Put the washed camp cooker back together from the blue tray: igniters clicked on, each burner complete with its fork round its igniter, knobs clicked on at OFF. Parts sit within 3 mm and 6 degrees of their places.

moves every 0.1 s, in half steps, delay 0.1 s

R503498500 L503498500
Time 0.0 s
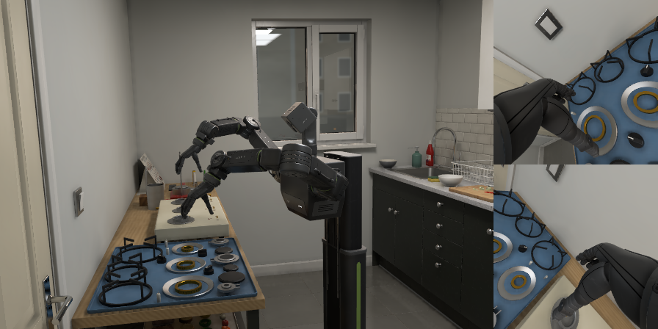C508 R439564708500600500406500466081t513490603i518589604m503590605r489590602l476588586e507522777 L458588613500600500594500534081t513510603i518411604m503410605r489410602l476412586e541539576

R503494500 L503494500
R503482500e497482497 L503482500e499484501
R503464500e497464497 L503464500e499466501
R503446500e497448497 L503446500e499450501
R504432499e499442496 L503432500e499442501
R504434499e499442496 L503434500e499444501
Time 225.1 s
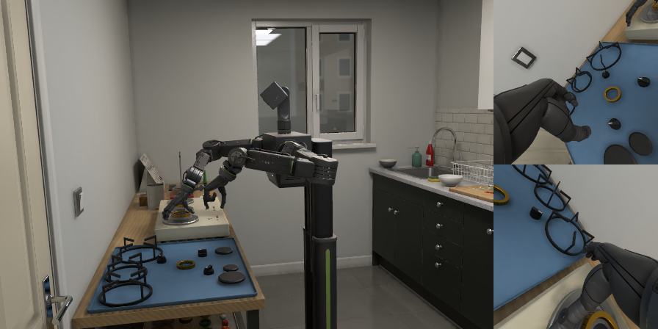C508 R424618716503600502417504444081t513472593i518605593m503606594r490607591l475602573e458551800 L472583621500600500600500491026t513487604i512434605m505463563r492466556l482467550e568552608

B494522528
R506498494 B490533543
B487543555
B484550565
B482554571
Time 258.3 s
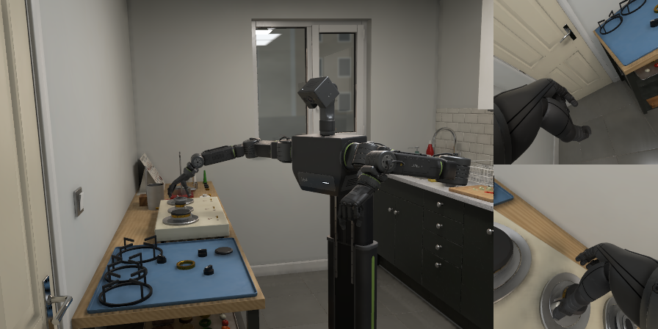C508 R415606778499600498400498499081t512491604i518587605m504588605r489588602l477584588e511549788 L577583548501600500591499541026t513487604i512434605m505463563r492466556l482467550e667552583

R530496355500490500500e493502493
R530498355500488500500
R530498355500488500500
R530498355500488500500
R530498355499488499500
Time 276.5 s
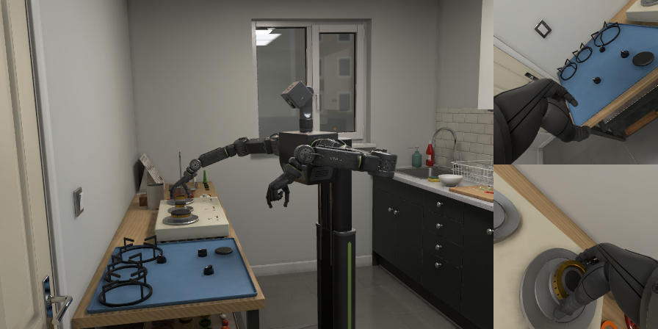C508 R406620842502600498401502484081t512491604i518587605m503588606r489588602l476587586e498553851 L529583617501600500599500516026t513487604i512434605m505463563r492466556l482467550e625552627

R501446499500498500500t500499500i500501500m500501500r500501500
R512432475500496500500t500498499i500502499m500502499r500502500l500501499
R528430440500492500500
R544446405500488500500m500501500
R555468381500486500500
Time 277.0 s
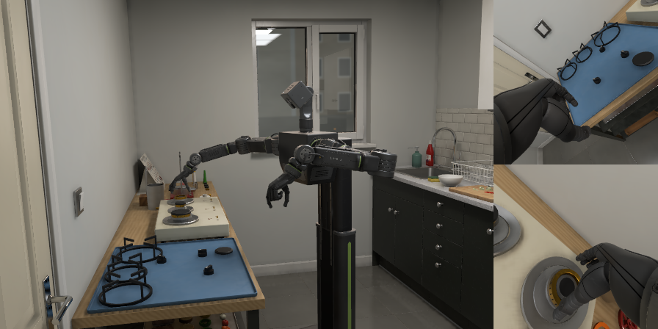C508 R407611838502600498402501483081t512489603i518587605m503590605r489590602l477586587e501550853 L529583617501600500599499516026t513487604i512434605m505463563r492466556l482467550e625552627

R558484367499484501500
R561494364499484501500
R561498361499482501500
R562500363499480499500
R561498361499480499500
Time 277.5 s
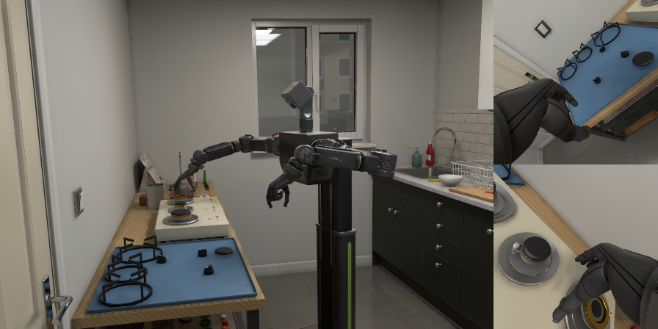C508 R418606813501600498404500472081t512489603i517586605m503590605r489590602l477585587e505549856 L529583617501600500599499516026t513487604i512434605m505463563r492466556l482467550e625552627

R561498361499480499500
R562500363500480500500e464498474
R562500363500478500500e457498467
R561498364499478501500e453498459
R561498364499476501500
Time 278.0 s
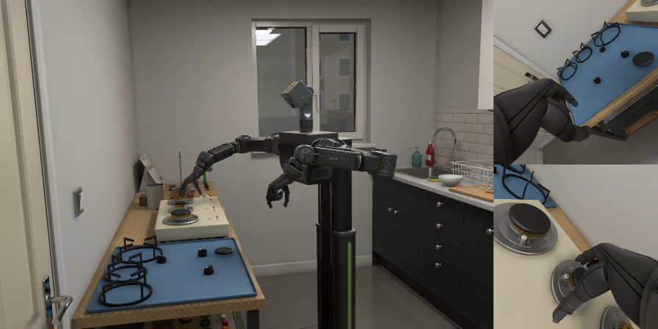C508 R430606784501600499409501459081t512489603i517586605m503590605r489590602l477586587e499549852 L529583617501600500599499516026t513487604i512434605m505463563r492466556l482467550e625551627

R562498365500476500500
R561498364500476500500
R561498364499478499500
R561498364499478499500e439504420
R561498364499478501500e441502413
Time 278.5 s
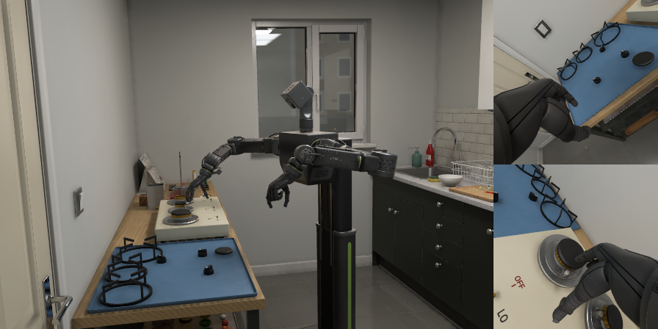C508 R442606756501600499417501445081t512489603i517586605m503590605r489590602l477586587e488550840 L529583617501600500599500516026t513487604i512434605m505463563r492466556l482467550e625552627

R561498367499476501500e444500404
R561500367499476501500
R561498367500478500500
R561500364500478500500
R561504364500480500500t500502501i500501500m500498500r501498500l500501500
